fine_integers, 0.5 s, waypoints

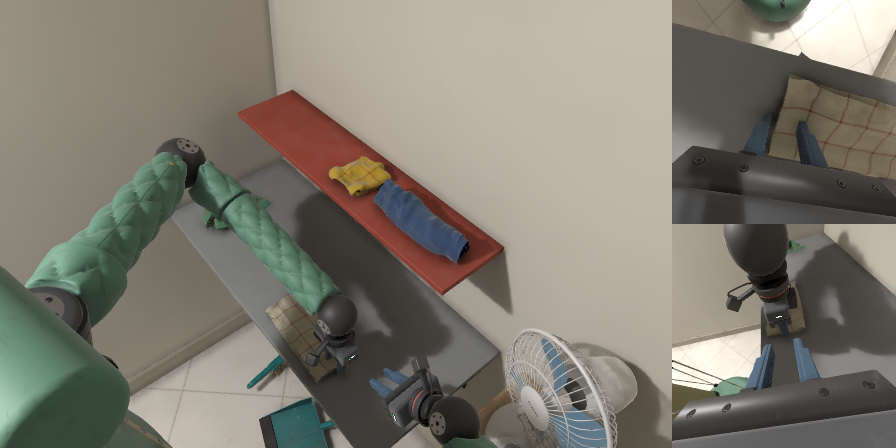R 581 36 156, -6 84 -53, 100 7 0, 28. L 565 186 23, -1 3 -100, -6 100 3, 36. Base. Camera 208 -330 1164, 39 57 -72, 82 -57 0
58131,3593,15564,-15457,-16516,-8506,2806,56478,18597,2332,935,-31349,-529,3596,0,0,0

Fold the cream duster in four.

58138,3595,15561,-15462,-16520,-8501,2806,56565,18687,1372,939,-31364,-514,3596,-1,3,2
